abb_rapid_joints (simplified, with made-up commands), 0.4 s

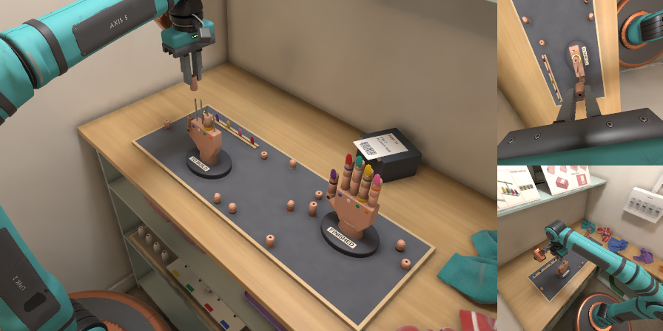R joints -27 -10 94 0 96 -81, 498 219 1107, 0 0 -100, -95 -30 0, 17. Camera 225 -632 1604, 33 68 -66, 90 -44 0
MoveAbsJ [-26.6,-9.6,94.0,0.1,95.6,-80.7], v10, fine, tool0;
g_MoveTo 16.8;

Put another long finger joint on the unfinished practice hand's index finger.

MoveAbsJ [-26.5,-10.0,97.2,0.1,92.8,-80.8], v60, fine, tool0;
g_MoveTo 0.0;
